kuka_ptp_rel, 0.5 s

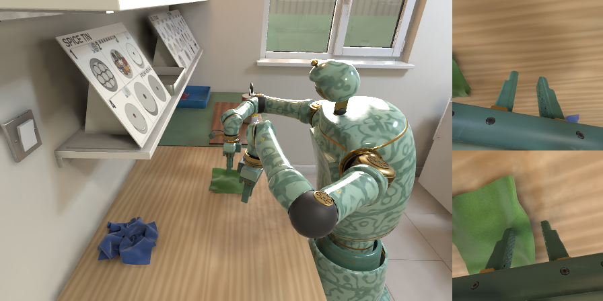R joints 103 41 -85 110 -125 105 42, 518 -146 29, 0 11 -99, -12 -99 -11, 40. L joints 122 51 -85 128 137 -116 97, 461 189 133, 14 -1 -99, 33 94 4, 29. Torso joints 151. Base. Camera 513 913 676, 2 -88 -47, -100 -3 2

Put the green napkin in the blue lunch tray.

R: PTP_REL {A1 -0.61, A2 0.03, A3 -0.20, A4 0.04, A5 -0.37, A6 -0.56, A7 0.26}
